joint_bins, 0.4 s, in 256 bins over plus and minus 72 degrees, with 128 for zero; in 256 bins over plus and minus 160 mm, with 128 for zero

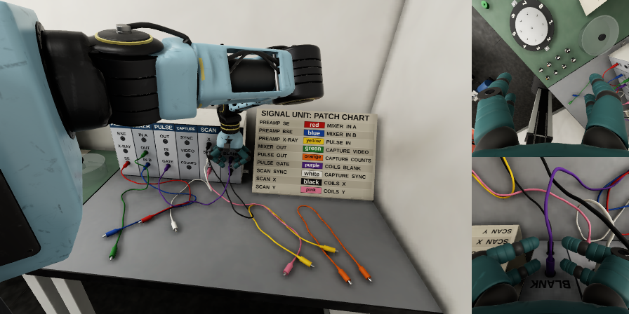R joints 101 95 -124 96 -94 67 126, 355 -534 99, 0 0 -100, 56 83 0, 27, tips 19 -21 109, 19 22 109, -19 21 109, -19 -22 109. L joints 125 16 -125 70 -50 83 -32, 547 106 361, 0 0 -100, 29 -96 0, 112, tips 19 66 131, 19 -66 131, -19 -66 131, -19 66 131. Torso joints 771. Base. Camera -256 -198 520, 76 -44 -48, -49 -87 3

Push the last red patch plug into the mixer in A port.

130 142 139 150 120 142 132 59 128 128 128 128 128 128 128 128 128 128 128 128 128 128 128 128 128 128 128 255 128 128 128 128 128 128 128 128 128 128 128 128 128 128 128 128
